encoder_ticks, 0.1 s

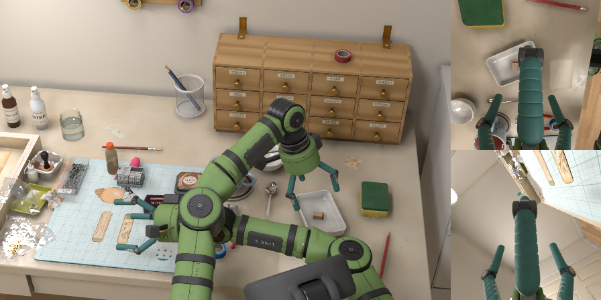R joints 94 -22 -87 62 -81 13 -94, 417 422 109, 8 98 -16, -5 -16 -99, 102. L joints 115 8 -90 46 120 -98 -19, 555 4 112, -2 -31 -95, -90 -42 15, 102. Torso joints 407. Camera -701 36 1315, 75 10 -65, 13 -99 -1
3123,1803,1063,2753,1131,2196,975,102,3353,2136,1022,2574,3419,938,1827,102,407

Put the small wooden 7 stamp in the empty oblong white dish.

done
